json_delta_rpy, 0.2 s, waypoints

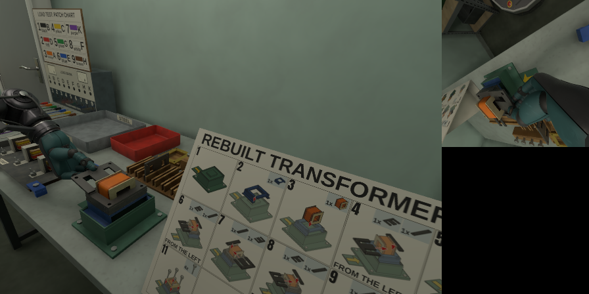R 648 -88 110, 33 -94 -4, -9 1 -100, 1, tips 15 40 122, 23 57 122, 7 55 123, -8 29 64, -17 31 56. Base. Camera 416 -563 402, 79 45 -42, 53 -84 8

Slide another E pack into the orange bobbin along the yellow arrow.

{"arm": {"position": {"x": 0.5, "y": -5.2, "z": -0.9}, "rotation": {"roll": -0.1, "pitch": 0.0, "yaw": 0.0}, "grip": 0.00, "thumb": {"thumb_x": -0.8, "thumb_y": 14.0, "thumb_z": -6.0}, "index": {"index_x": -0.6, "index_y": -5.1, "index_z": -1.0}, "middle": {"middle_x": -0.9, "middle_y": -7.4, "middle_z": -3.3}, "ring": {"ring_x": -0.3, "ring_y": 0.3, "ring_z": -1.3}, "little": {"little_x": 0.0, "little_y": 0.0, "little_z": 1.1}}, "base": {"forward": -0.1, "left": -0.1, "turn_left": 0.0}}
